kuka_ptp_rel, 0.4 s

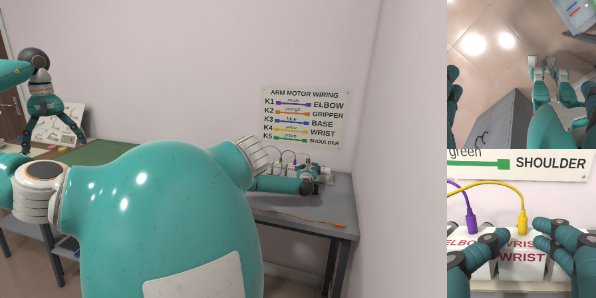R joints 66 19 126 96 38 -69 -11, 356 -758 901, 70 -71 -4, -71 -71 7, 24, tips 0 -21 145, 12 20 147, -12 20 147. L joints 115 82 -61 112 -58 109 -26, 366 244 1180, 0 0 -100, 0 -100 0, 126, tips 0 75 145, 12 -74 147, -12 -74 147. Torso joints 461. Base. Camera -541 104 1453, 85 -39 -36, -42 -91 -1

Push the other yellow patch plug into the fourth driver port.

R: PTP_REL {A1 7.61, A2 -1.68, A3 -4.30, A4 15.94, A5 -23.38, A6 -9.45, A7 15.94}
R: GRIP(22.8)
R: SET_index({index_x 0.0, index_y -1.2, index_z -0.1})
R: SET_middle({middle_x 0.0, middle_y -1.9, middle_z 0.2})
L: PTP_REL {A1 -0.20, A2 -0.05, A3 -0.09, A4 0.03, A5 -0.08, A6 -0.12, A7 -0.04}
